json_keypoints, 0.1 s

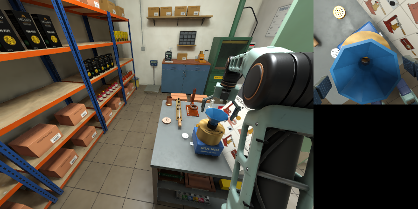R 542 -80 1083, -1 0 -100, -31 -95 1, 138. Base. Head 12 33. Camera 7 154 1467, 82 18 -55, 22 -98 0
{"arm": {"points": [543.2, -79.1, 1202.5, 566.7, -4.4, 1082.1, 517.9, -154.7, 1083.0]}, "base": [0.0, 0.0, 0.000], "head": [0.217, 0.580]}

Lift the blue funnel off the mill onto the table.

{"arm": {"points": [543.2, -79.1, 1202.4, 563.5, -16.0, 1082.0, 521.1, -143.1, 1082.8]}, "base": [-0.1, 0.1, 0.000]}
